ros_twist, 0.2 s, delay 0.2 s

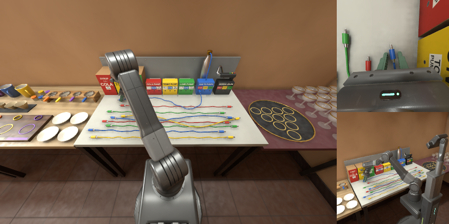R 630 383 15, -4 42 -91, 100 9 0, 27. Base. Head 0 46. Camera -87 2 600, 70 0 -72, 0 -100 0

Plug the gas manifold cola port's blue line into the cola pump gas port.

twist: {linear: {x: 0.000, y: 0.000, z: 0.000}, angular: {x: 0.00, y: 0.00, z: 0.00}}
gripper: {position: 0.000}
cmd_vel: {linear: {x: 0.000, y: 0.000}, angular: {z: 0.00}}
head: {pan: 0.00, tilt: 0.00}
